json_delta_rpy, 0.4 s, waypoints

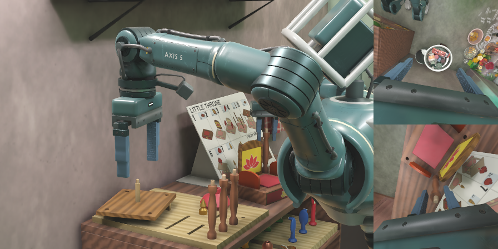R 378 -643 943, 1 1 -100, 90 43 1, 40. L 357 381 1113, 0 0 -100, 0 100 0, 110. Base. Camera -118 1357 1403, 36 -91 -20, -93 -37 0

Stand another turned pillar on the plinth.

{"right": {"position": {"x": -0.4, "y": 10.3, "z": 54.2}, "rotation": {"roll": -0.1, "pitch": 0.0, "yaw": -0.1}}, "left": {"position": {"x": 0.0, "y": 0.1, "z": -0.2}}, "base": {"forward": -0.1, "left": -0.2, "turn_left": 0.0}}
